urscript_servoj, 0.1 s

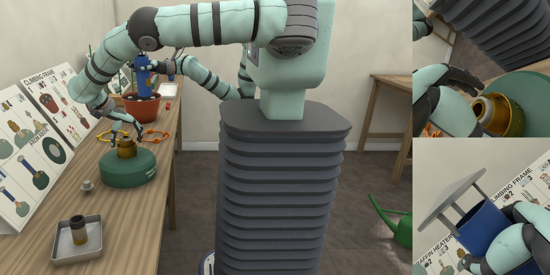R joints 0 15 -9 131 35 -43 95, 451 -132 314, 49 87 -4, 87 -49 0, 19, tips 14 22 103, 19 62 106, 5 46 104. L joints 93 18 -125 52 -39 84 27, 459 51 120, 0 0 -100, 84 54 0, 71, tips 11 4 104, 19 -80 105, 3 -80 106. Torso joints 341. Base. Camera 246 894 495, -4 -92 -39, -100 3 2
servoj([0.0023, 0.2622, -0.1508, 2.2877, 0.6072, -0.7554, 1.6579]) # right
rq_move(194) # right
set_thumb([0.014, 0.022, 0.103]) # right
set_index([0.019, 0.062, 0.106]) # right
set_middle([0.005, 0.046, 0.104]) # right
servoj([1.6169, 0.3208, -2.1842, 0.9080, -0.6737, 1.4640, 0.4798]) # left
rq_move(30) # left
set_thumb([0.011, 0.004, 0.104]) # left
set_index([0.019, -0.080, 0.105]) # left
set_middle([0.003, -0.080, 0.106]) # left
set_torso([0.341])
set_base([0.000, 0.000, 0.0000])

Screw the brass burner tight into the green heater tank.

servoj([0.0030, 0.2619, -0.1509, 2.2885, 0.6068, -0.7588, 1.6589]) # right
rq_move(241) # right
set_thumb([0.015, 0.041, 0.097]) # right
set_index([0.018, 0.057, 0.106]) # right
set_middle([0.004, 0.033, 0.099]) # right
servoj([1.6891, 0.3858, -2.1701, 0.9972, -0.6617, 1.4620, 0.5280]) # left
rq_move(32) # left
set_thumb([0.012, 0.002, 0.104]) # left
set_index([0.018, -0.080, 0.105]) # left
set_middle([0.003, -0.081, 0.106]) # left
set_base([0.000, 0.000, -0.0002])
